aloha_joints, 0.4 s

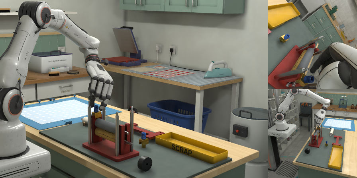R joints -22 27 89 -66 115 73, 540 82 201, -31 0 -95, 0 -100 0, 24, tips 22 35 176, 21 99 178, 9 61 105, -14 57 94, -30 56 85. Torso joints 578. Base. Camera -561 -1324 660, 67 71 -21, 73 -68 1
[-0.377, 0.474, 1.561, -1.150, 2.006, 1.281, 0.18, 0.022, 0.035, 0.176, 0.021, 0.099, 0.178, 0.009, 0.061, 0.105, -0.014, 0.057, 0.094, -0.030, 0.056, 0.085, 0.578, 0.000, 0.000, 0.000]

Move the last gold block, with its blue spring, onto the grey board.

[-0.380, 0.496, 1.599, -1.110, 1.922, 1.361, 0.18, 0.022, 0.034, 0.176, 0.022, 0.098, 0.178, 0.009, 0.062, 0.105, -0.014, 0.057, 0.093, -0.030, 0.056, 0.085, 0.578, 0.000, 0.000, 0.000]
